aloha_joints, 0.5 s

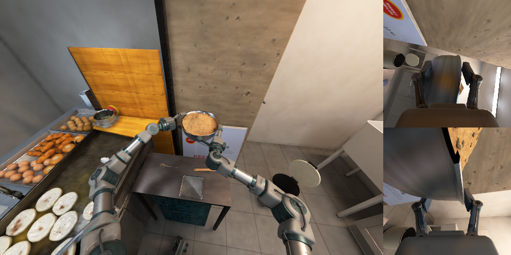R joints 85 9 -79 90 -1 -75 1, 689 75 1066, 99 11 -12, 14 -19 97, 67. L joints 68 54 -49 81 114 -27 61, 730 300 1066, 80 -59 -10, 20 11 97, 67. Torso joints 282. Base. Camera 134 33 1591, 69 25 -68, 35 -94 0
[1.186, 0.946, -0.855, 1.414, 1.983, -0.465, 1.056, 0.70, 1.485, 0.154, -1.383, 1.577, -0.024, -1.304, 0.013, 0.70, 0.282, 0.000, 0.000, 0.000]

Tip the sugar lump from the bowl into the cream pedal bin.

[1.180, 0.923, -0.843, 1.429, 2.013, -0.461, 1.068, 0.60, 1.478, 0.133, -1.371, 1.573, -0.050, -1.269, 0.054, 0.60, 0.283, -0.002, -0.005, -0.019]
